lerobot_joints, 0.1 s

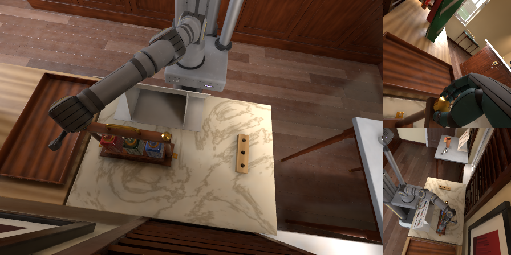R joints 6 61 -50 38 5 93 89, 515 -296 255, 0 0 -100, -57 -82 0, 24, tips 13 21 104, 21 57 105, 5 57 106. Torso joints 574. Base. Camera 705 44 802, -39 2 -92, -13 99 8
{"j1.pos": 5.6, "j2.pos": 60.9, "j3.pos": -50.4, "j4.pos": 37.6, "j5.pos": 5.3, "j6.pos": 92.7, "j7.pos": 89.1, "grip.pos": 29, "thumb_x.pos": 12.6, "thumb_y.pos": 20.9, "thumb_z.pos": 104.3, "index_x.pos": 20.5, "index_y.pos": 57.0, "index_z.pos": 105.5, "middle_x.pos": 5.1, "middle_y.pos": 57.0, "middle_z.pos": 105.9, "t1.pos": 574.5, "forward.pos": 0.0, "left.pos": 0.0, "turn_left.pos": 0.0}

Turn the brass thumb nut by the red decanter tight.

{"j1.pos": -3.8, "j2.pos": 49.8, "j3.pos": -50.5, "j4.pos": 60.2, "j5.pos": 0.5, "j6.pos": 71.8, "j7.pos": 74.8, "grip.pos": 33, "thumb_x.pos": 12.5, "thumb_y.pos": 18.9, "thumb_z.pos": 104.3, "index_x.pos": 20.5, "index_y.pos": 58.9, "index_z.pos": 105.4, "middle_x.pos": 5.1, "middle_y.pos": 59.0, "middle_z.pos": 105.9, "t1.pos": 574.5, "forward.pos": 0.0, "left.pos": 0.0, "turn_left.pos": 0.0}
